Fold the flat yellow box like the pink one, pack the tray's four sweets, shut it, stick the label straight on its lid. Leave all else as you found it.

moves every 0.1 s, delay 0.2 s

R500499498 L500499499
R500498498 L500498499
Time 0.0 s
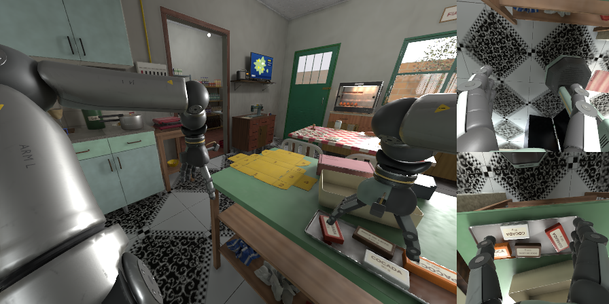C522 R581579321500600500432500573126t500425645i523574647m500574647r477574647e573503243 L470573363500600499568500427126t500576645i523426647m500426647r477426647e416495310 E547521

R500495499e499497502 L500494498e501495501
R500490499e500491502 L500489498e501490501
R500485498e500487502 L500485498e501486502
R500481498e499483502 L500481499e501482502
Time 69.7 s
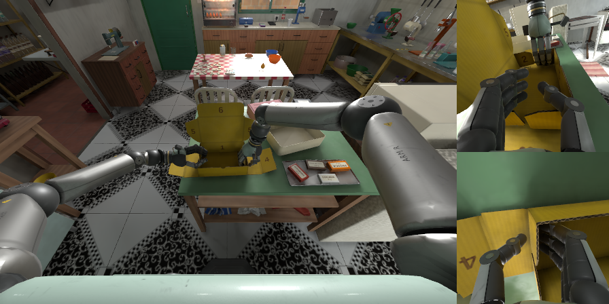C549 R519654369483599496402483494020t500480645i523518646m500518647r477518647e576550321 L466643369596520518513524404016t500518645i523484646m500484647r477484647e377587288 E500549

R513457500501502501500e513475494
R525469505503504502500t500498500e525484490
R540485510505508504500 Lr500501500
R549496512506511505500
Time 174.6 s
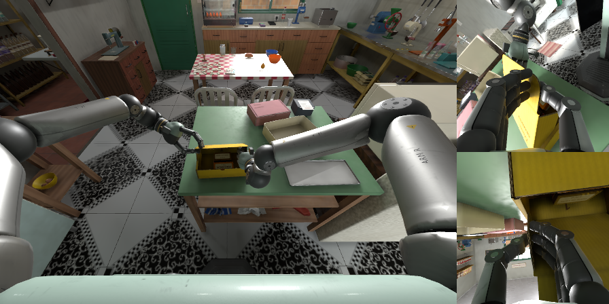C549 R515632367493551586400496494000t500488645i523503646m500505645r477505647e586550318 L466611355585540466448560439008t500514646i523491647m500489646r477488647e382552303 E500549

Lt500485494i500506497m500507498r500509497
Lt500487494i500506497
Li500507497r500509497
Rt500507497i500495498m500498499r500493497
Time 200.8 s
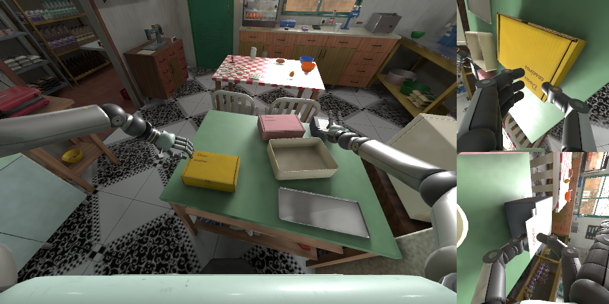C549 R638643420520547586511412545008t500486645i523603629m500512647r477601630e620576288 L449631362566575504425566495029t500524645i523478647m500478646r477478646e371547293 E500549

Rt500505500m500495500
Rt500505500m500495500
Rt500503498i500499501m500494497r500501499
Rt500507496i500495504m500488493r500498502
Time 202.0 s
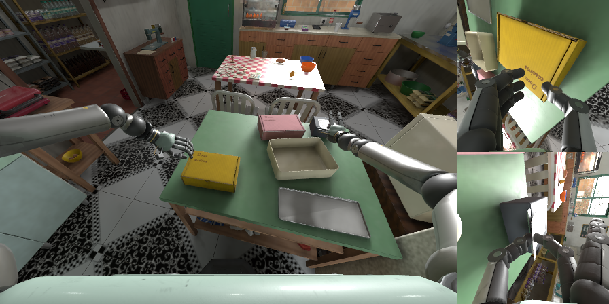C549 R637639420521537591509407536000t500493644i523591639m500506646r477588640e622577285 L449631362566575504425566495029t500524645i523478647m500478646r477478646e371547292 E500549

R487471497514499497500i500496502r500497502
R475480491510498498500i500496502r500497501
R462488484505498499500i500495503r500497501
R452495480502498500500i500495502r500498501e506495491
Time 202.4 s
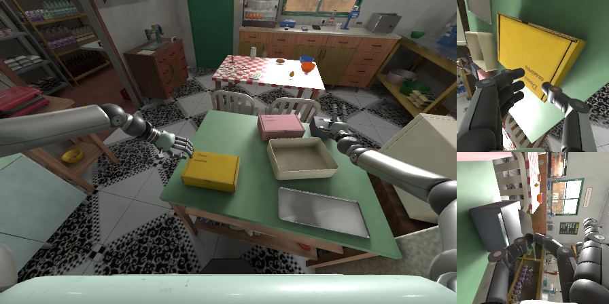C549 R634626420521515597504401514000t500493644i523586642m500506646r477583643e624578281 L449631362566575504425566495029t500524645i523478647m500478646r477478646e371547293 E500549

R450496479501498500500i500496502r500497501
R450496479500497500500
R450498479i500497501
R450497479500497500500
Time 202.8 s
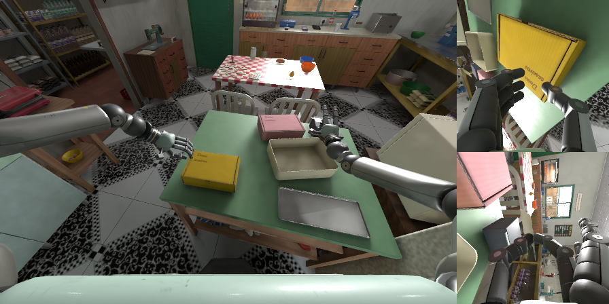C549 R614624411518512598503401512000t500493644i523580644m500506646r477580644e627577278 L449631362566575504425566496029t500524645i523478647m500478646r477478646e371547293 E500549

R449497479500497500500e496504504
R450497479500497499500e494504507
R450497480500497500500e492507509
R450498479500498500500e490511509
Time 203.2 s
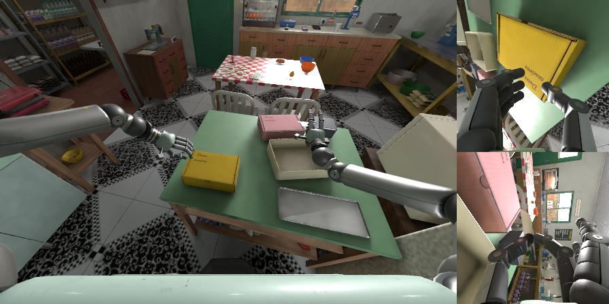C549 R595623403515513598503401513000t500493644i523577645m500506646r477578645e626578277 L449631362566575504425566495029t500524645i523478647m500478646r477478646e371547293 E500549

R451497479500498500500e487514511
R450497479500497500500e485514513
R450497479501497500500e482515515
R451497480501498500500e478517517
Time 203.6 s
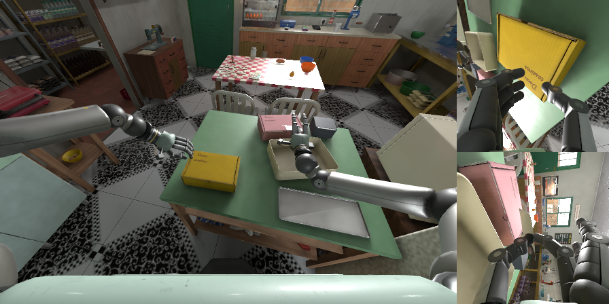C549 R571622394511514598502401513000t500493644i523577645m500506646r477578645e621583282 L449631362566575504425566495029t500524645i523478647m500478646r477478646e371547293 E500549

R450497479500498500500e474519518
R451497479500498500500e471521517
R450497479500497500500e467527512
R451498479500497500500e465537503
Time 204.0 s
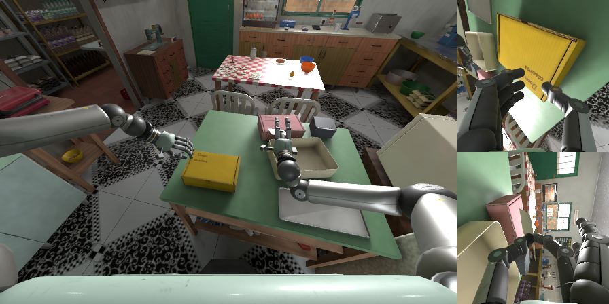C549 R552621386508514599502401513000t500493644i523577645m500506646r477578645e614589287 L449631362566575504425566495029t500524645i523478647m500478646r477478646e371547293 E500549

R451497479501498500500e461545494
R450497478501498499500e456548488
R451496479501498499500e454544483
R450497479500497500500e451542479
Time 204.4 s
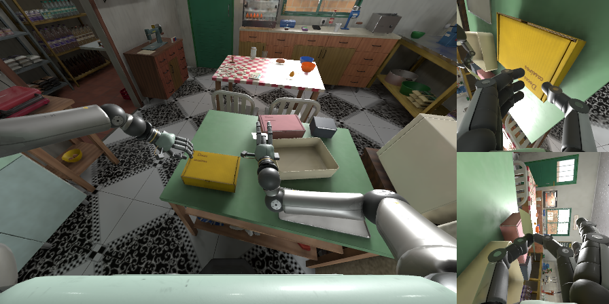C549 R527620376503514599501401514000t500493644i523577645m500506646r477578645e594609288 L449631362566575504425566495029t500524645i523478647m500478646r477478646e371547293 E500549

R451497478500497500500e449539474
R463498483e460527478
R483498491e480512489
R498499498
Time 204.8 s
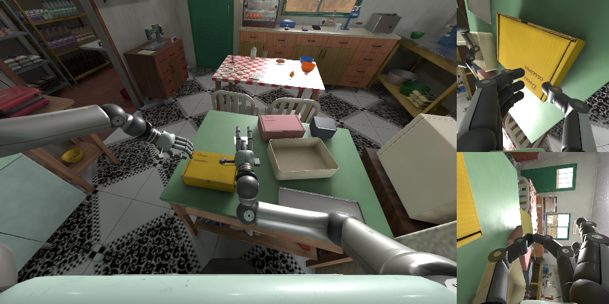C549 R509619368500514599501401514000t500493644i523577645m500506646r477578645e578623280 L449631362566575504425566495029t500524645i523478647m500478646r477478646e371547293 E500549

hold
hold
hold
hold
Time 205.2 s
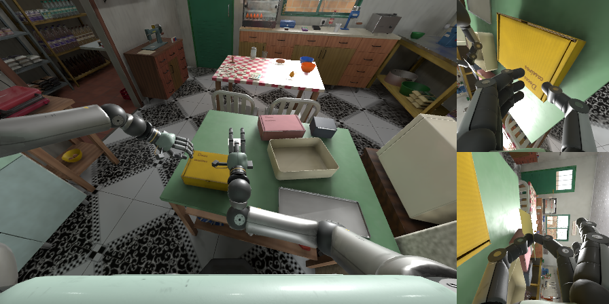C549 R504619366500514599500401514000t500493644i523577645m500506646r477578645e573626277 L449631362566575504425566495029t500524645i523478647m500478646r477478646e371547293 E500549

hold
hold
hold
B498507496
B493519490
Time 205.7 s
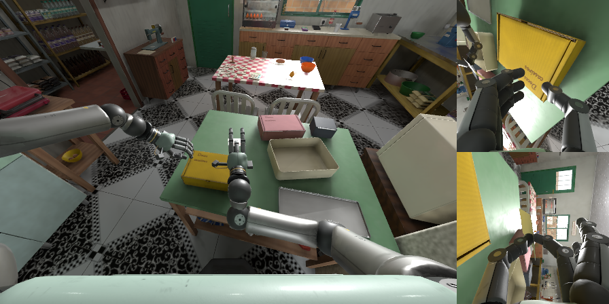C549 R504619366500514599500401514000t500493644i523577645m500506646r477578645e573626277 L449631362566575504425566495029t500524645i523478647m500478646r477478646e371547293 E500549

R499499498 B489532483
B485543479
B483552475
B481556472
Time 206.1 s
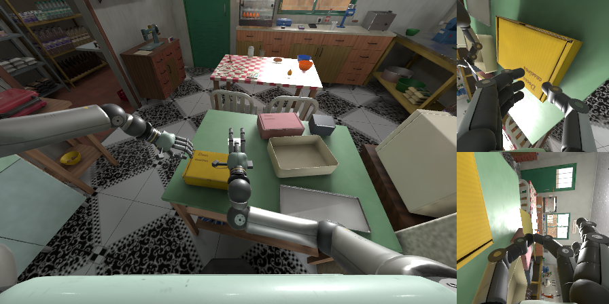C549 R504619366499514599501401514000t500493644i523577645m500506646r477578645e570626275 L449631362566575504425566495029t500524645i523478647m500478646r477478646e368547292 E500549

B481557471
B482554472
B484549475
B486540479
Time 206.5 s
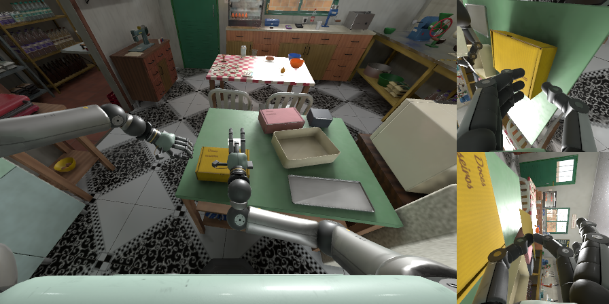C549 R504619366500514599500401514000t500493644i523577645m500506646r477578645e571626276 L449631362566575504425567496029t500524645i523478647m500478646r477478646e370547294 E500549

B490529485
B494516492
hold
hold
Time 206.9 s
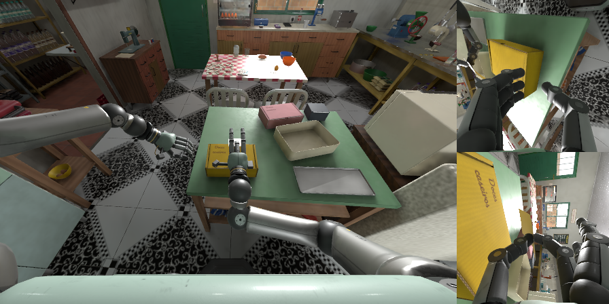C549 R505619367500514599500401514000t500493644i523577645m500506646r477578645e575626278 L450631363567575504426567496029t500524645i523478647m500478646r477478646e373547294 E500549

hold
hold
hold
hold
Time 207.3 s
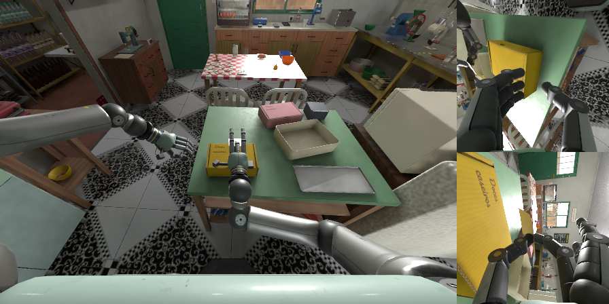C549 R504619366500514599500401514000t500493644i523577645m500506646r477578645e573626277 L449631362566575504425566496029t500524645i523478647m500478646r477478646e371547293 E500549

hold
hold
R502500499 L505498501503506503500t500501500i500498500m500498500r500498500
R502501499499500500500e499504494 L507497503506513506500t500505500i500495500m500495500r500495500
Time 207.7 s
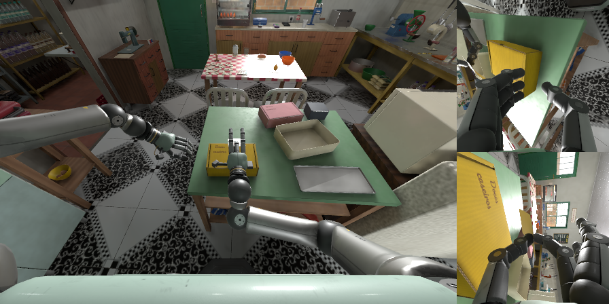C549 R504619366500514599500401514000t500493644i523577645m500506646r477578645e573626277 L449631362566575504425566495029t500524645i523478647m500478646r477478646e372547293 E500549

R503502499e498505491 L509497505507516508500t500508500i500492500m500491500r500491500
R503502499499500500500e498505491 L509497505507516508500t500511500i500490500m500489500r500489500
R503501499498500500500e498504493 L509497504507515507500t500512500i500488500m500488500r500488500
R503503499498500500500e497504493 L509497504507515507500t500512500i500488500m500488500r500488500
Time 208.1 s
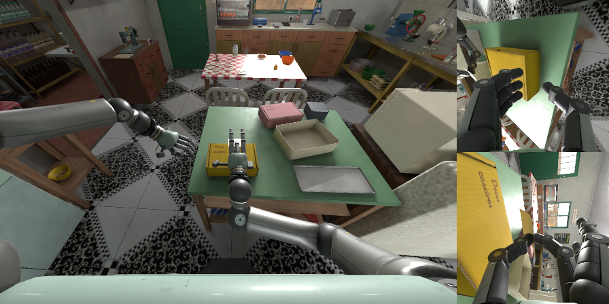C549 R505620366500515599500401515000t500493644i523577645m500506646r477578645e573628274 L452630364560580498421560515039t500529645i523472647m500472646r477472647e379542300 E500549

R502506499497500501500e497504492 L509497503507515508500t500513500i500488500m500488500r500488500
R501509499496500501500e496504492 L509497503506515508500t500513500i500488500m500488500r500488500
R501510499495500500500e495504492 L509497504506516508500t500513500i500488500m500488500r500488500
R501512499495500500500e495504491 L509498504507515507500t500512500i500489500m500490500r500490500
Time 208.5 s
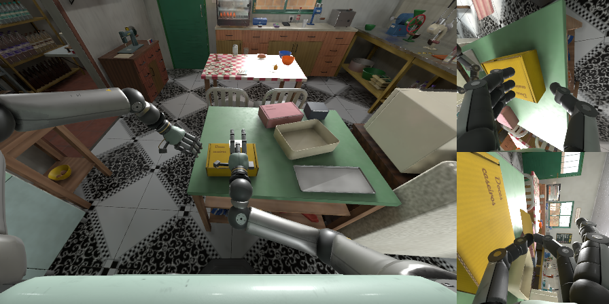C549 R506623366500519598501402519000t500493644i523577645m500506646r477578645e571629270 L455630366550586494421548539067t500542645i523458647m500458647r477458647e387536306 E500549

R501512498495500500500e495504491 L509497504507515507500m500493500
R500511496495500500500e494504491 L509498503507515508500
R501509495495500500500e493505491 L510497504507515508500
R501508494495500500500e493505490 L509497503507515507500e521496509
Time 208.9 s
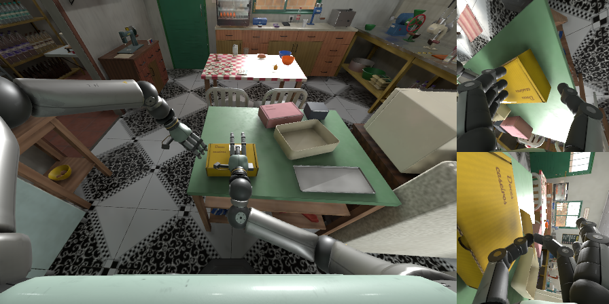C549 R506628366500526597501403526000t500493644i523577645m500506646r477578645e570631267 L457629368541591492428537558089t500554645i523447647m500447647r477447647e394532310 E500549

R500508494495500500500e494504490 L509497503507516507500e520497508
R500508494496500500500e495503491 L509498503507516507500e522494508
R501508495497500500500e497503494 L509497504507515507500e521495507
R501508495497500500500 L509497504507515508500e519498506
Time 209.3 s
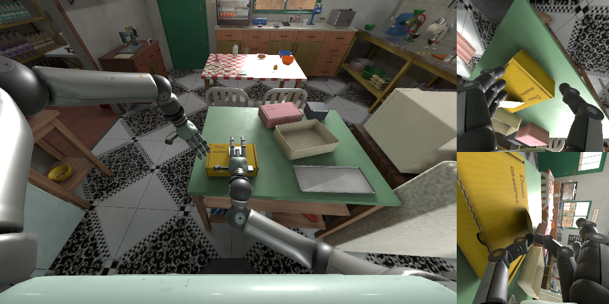C549 R505633364500534594500406534000t500493644i523577645m500506646r477578645e566634261 L461629370528596494443521579092t500556645i523446647m500446647r477447647e405528314 E500549

L508498503507515508500
L508498503507515507500
R500499499 L509497503507515507500e517496504
L509497503507515507500e516500505
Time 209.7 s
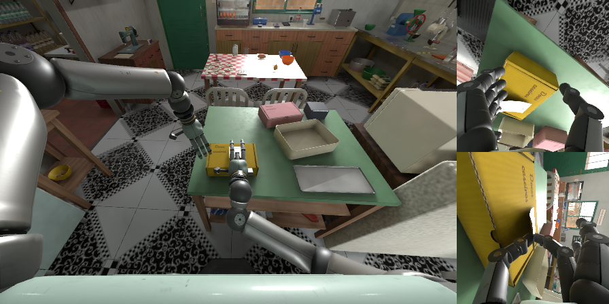C549 R506635363500537593500407537000t500493644i523577645m500506646r477578645e566634260 L464628372516599499461507592092t500556645i523446647m500446647r477447647e413525316 E500549

L508498503507515508500e517498504
L508498503507515507500e517496503
L508498502507515507500e514497502
L508498502506514507500e512502503
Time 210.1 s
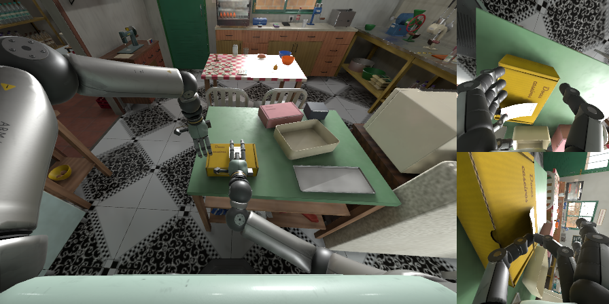C549 R505636363500537593500407537000t500493644i523577645m500506646r477578645e566634260 L468627374506600507483494598092t500556645i523446647m500446647r477447647e419524317 E500549

L505498501504509504500e507504503
hold
hold
hold
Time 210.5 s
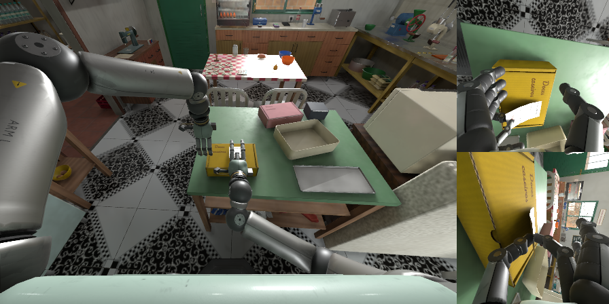C549 R505636363500537593500407537000t500493644i523577645m500506646r477578645e566634260 L470627376500599514501486599092t500556645i523446647m500446647r477447647e421524317 E500549

hold
L499499499
L498499499
hold
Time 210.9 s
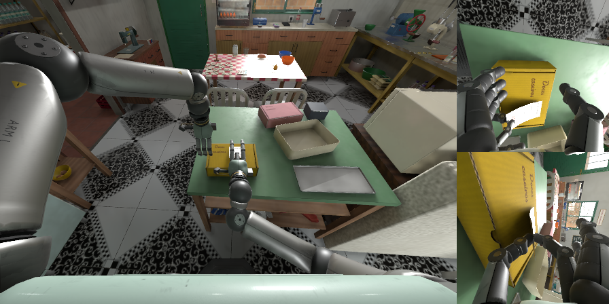C549 R505636363500537593500407537000t500493644i523577645m500506646r477578645e566634260 L470627376501599514501486599092t500556645i523446647m500446647r477447647e421524317 E500549

hold
hold
L502502516498500501500t500495500i500502500m500503500r500503500
Rt500507497m500484492r500499500 L503505534496500501500t500492500i500506500m500507500r500506500
R501500500 L506507541496500500500t500489500i500509500m500510500r500510500e544529512
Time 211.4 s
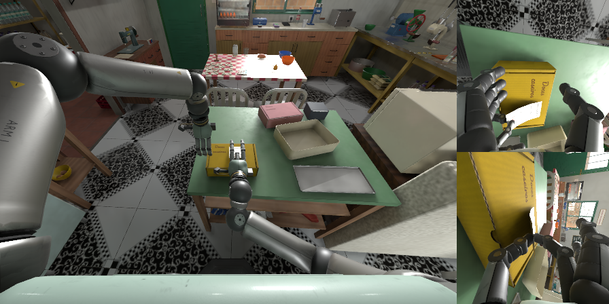C549 R505636363500537593500407537000t500493644i523577645m500506646r477578645e566634260 L470627376501599513501487599092t500556645i523446647m500446647r477447647e424525318 E500549

L509506537497500500500t500490500i500511500m500511500r500511500e548532509
L518504521i500511500m500511500r500512500e546530505
L528502507500500500500t500495500i500511500m500511500r500510500
L535502499t500495500i500505500m500505500r500505500
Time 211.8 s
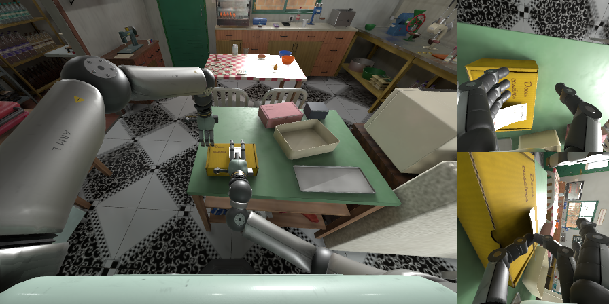C549 R505636363500537593500407537000t500493644i523577645m500506646r477577645e566634260 L473630392500600507501493600071t500546645i523456647m500457647r477457647e442536321 E500549

L536501497t500494500i500505500m500504500r500504500
L538503495t500496500
L537503495t500495500
L536504495500499500500t500497500m500502500r500502500
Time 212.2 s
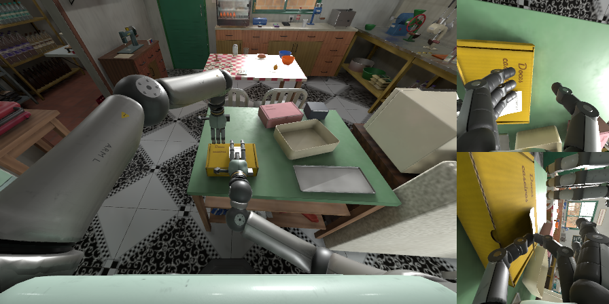C549 R505635363500537593500407537000t500493644i523577645m500506646r477577645e566634260 L488631393500600507501493600059t500540645i523464647m500464647r477464647e458542320 E500549

L532504495t500493499i500504499m500504499r500504499e536517487
L522509493t500499500i500501500m500501500r500500499e517508494
L507514493t500499500r500499500
L499516495t500501500
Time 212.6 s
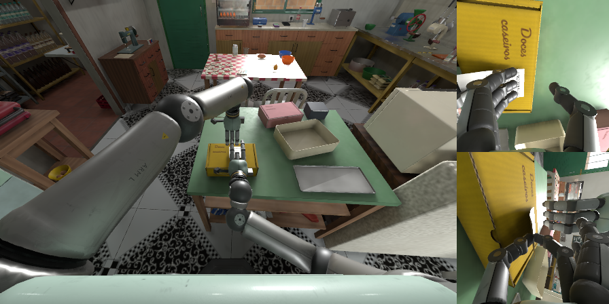C549 R505635363500537593501407537000t500493644i523577645m500506646r477577645e565634260 L502633392500600507500493600053t500537645i523466647m500466647r477467647e471548316 E500549

L498514496i500499500m500499500
L499513497
L499511497
L499508497
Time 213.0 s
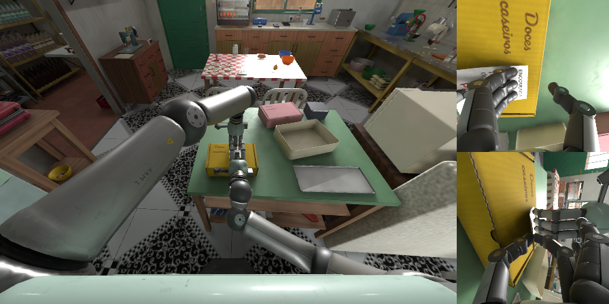C549 R505636363500537593500407537000t500493644i523577645m500506646r477577645e566634260 L504640390500600507500493600052t500536645i523466647m500466647r477466647e472551316 E500549

hold
hold
Rt500506497m500488494 Lm500498501
R500498499t500502499m500496498
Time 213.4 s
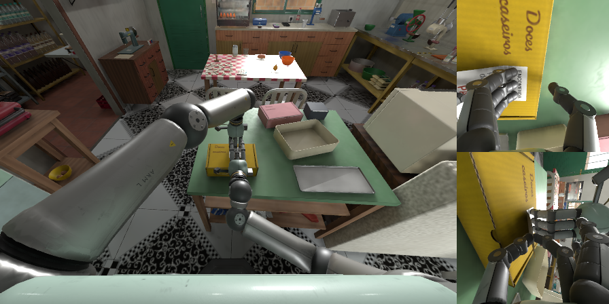C549 R505636363500537593500407537000t500493644i523577645m500506646r477577645e566634261 L504641390500600506500494600052t500536645i523467646m500467646r477467646e472552316 E500549

Rt500499500m500501500 Li500498501r500498501
R500497500
Rt500499500m500501500 Lm500497501
R499498499t500499500m500501500
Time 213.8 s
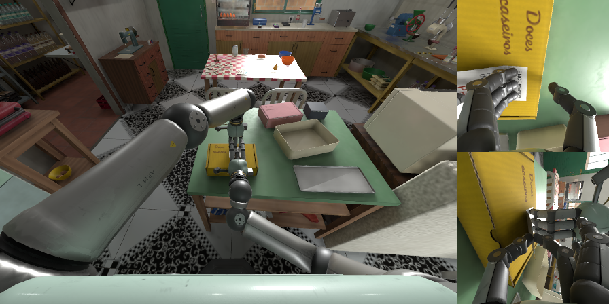C549 R505635363500537593500407537000t500492644i523577645m500507647r477577645e566634261 L504641390500600506500494600052t500536645i523466646m500467646r477467646e472552316 E500549

R499497496t500496500i500503499m500504500r500503499 Li500498502
R499496493t500498500i500505498m500502500r500505498 Li500497502r500497502
R499496491t500496499i500505497m500504500r500506497 Lm500497502
R499496490t500494498i500513493m500507500r500512493e495503489 Lm500497501r500498501
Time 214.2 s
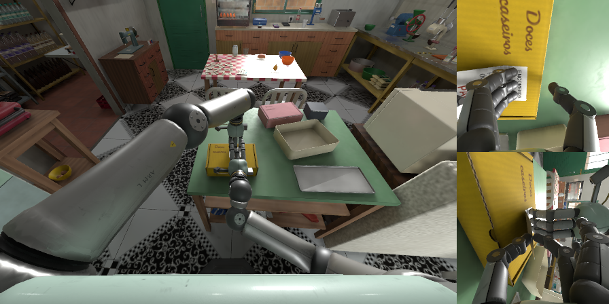C549 R505635363500537593500407537004t500487645i523579645m500509646r477579644e565634260 L504641390500600506500494600052t500536645i523466646m500466646r477466646e472552316 E500549

R499496489t500492497i500515491m500510500r500513492e493505485 L499508498
R499497488t500489497i500515490m500512500r500512492e493505486
R499497489t500487497i500510492m500512500r500509494e493504486 Li500501500r500501500
R500498490t500496498i500507494m500503500r500507495e493503486 Lm500501500r500501500
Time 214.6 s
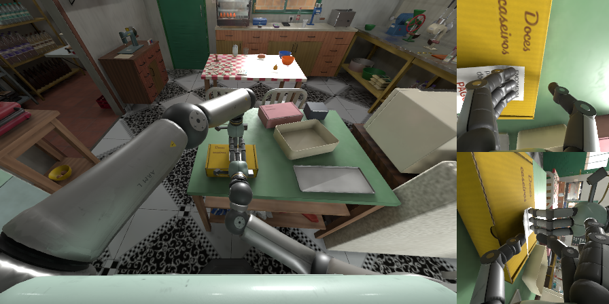C549 R505634360500537593500407537022t500476645i523593637m500517646r477591637e563636255 L504641390500600506500494600055t500536645i523463647m500463647r477463647e472552316 E500549

R499498489t500497498i500505496m500503500r500505496e493503485 Li500502500r500501500
R499497486t500497499m500504500r500505496e492504483 Lm500501501r500501500
R499495478t500495499m500508500e489504475 Lm500502501r500502500
R500493475t500492499m500511500e487504471 Li500501501m500502501
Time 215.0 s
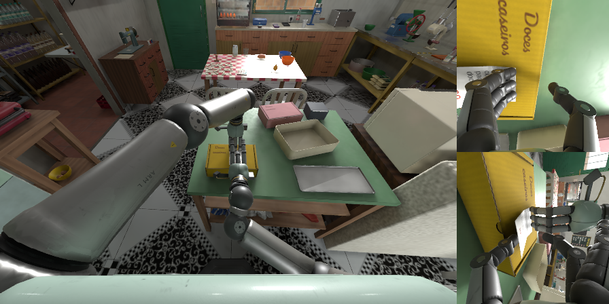C549 R505633356500537593500407537039t500467644i523602630m500524646r477599632e560637249 L504641390500600505500495600055t500536645i523464646m500464647r477464647e472552316 E500549

R499495485t500488500m500512500e490502481
R499498495t500486500m500512500
Rt500484500m500512500 Lm500501501
Rt500490501m500512500
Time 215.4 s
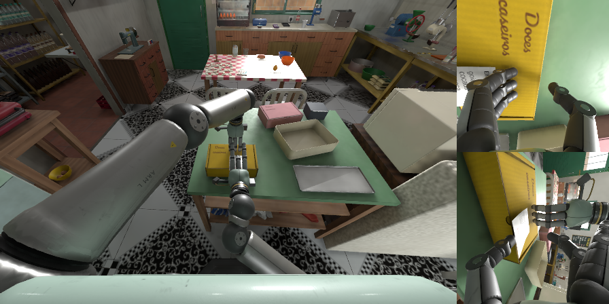C549 R505631349500537593500407537060t500458643i523603629m500536647r477602629e556638241 L504641390500600506500494600053t500536645i523466647m500466647r477466647e472552317 E500549

Rt500491501m500512500
Rt500493501m500510500 Li500499501
R499500501t500494501m500506500
R498501502
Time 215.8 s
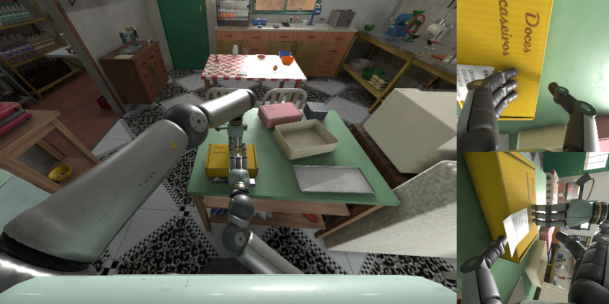C549 R505631349500537593500407537087t500445644i523603629m500550647r477602629e556638241 L504641390500600506500494600053t500536645i523466647m500465647r477466647e472552316 E500549

Li500498501
hold
R499499501t500501501
Rt500502501
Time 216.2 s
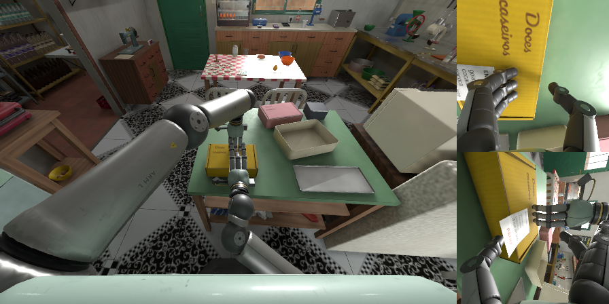C549 R505631349500537593500407537096t500440645i523603629m500554647r477602629e556638241 L504641390500600506500494600053t500536645i523467647m500466647r477466647e472552317 E500549

R499500501t500503500m500497500 L499501500t500503500i500494501m500497501r500495501
R499502500t500502500m500496500 L498491500t500507500i500489500m500493500r500491500
R499502500m500496500 L496483500501497500500t500510500i500484500m500487500r500489500
R499501499m500495500 L493480499501491499500t500512500i500488499m500487499r500489499
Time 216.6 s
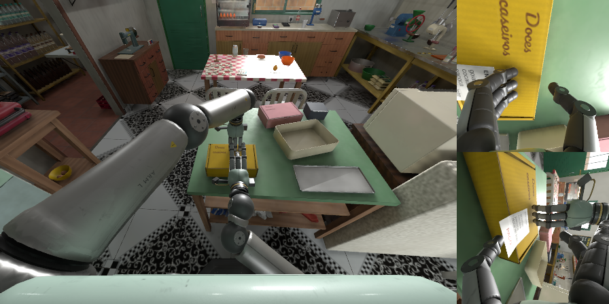C549 R505631349500538593500407538094t500441645i523603629m500553647r477602629e556638241 L504641390500600506500494600054t500537645i523464647m500465647r477464647e471550317 E500549

R499501498m500495500 L491486497500487499500t500512500i500491500m500488500r500489500
R499502498m500495500 L487493498499486499500t500512500i500492500m500490500r500489500
R499503498m500495500 L487497497499485499500t500513500i500491500m500490500r500489500
R500503498m500495500 L486498497499485499500t500513500i500489500m500489500r500489500
